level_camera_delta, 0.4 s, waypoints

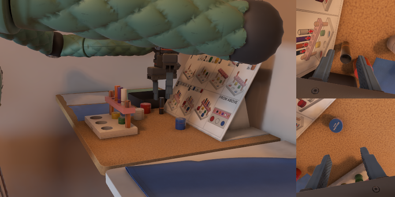R 73 209 1088, -1 100 0, -7 0 -100, 53. L 56 281 1297, 0 100 0, -91 0 -40, 41. Base. Camera 354, 0 22 98, 100 0 0

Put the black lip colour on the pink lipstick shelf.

R537537511500462500503 L500510500 B500500500
